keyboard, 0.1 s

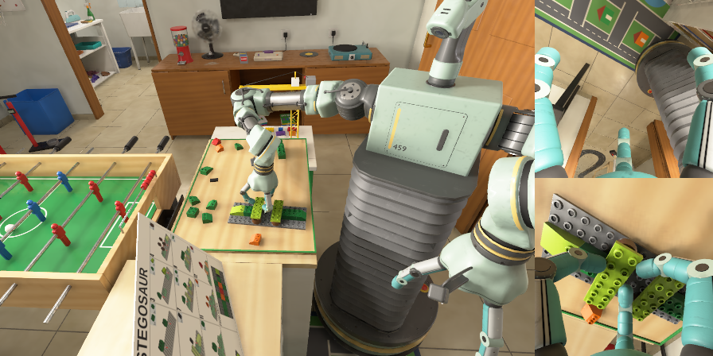R -50 665 693, -10 100 3, 98 10 -15, 34, tips 0 -30 133, 18 13 131, -18 13 131. L 271 447 221, 0 100 0, -84 0 54, 142, tips 0 82 147, 71 -41 147, -71 -41 147. Base. Camera 708, -3 62 78, 100 5 0

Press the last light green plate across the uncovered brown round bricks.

R> f1 x15
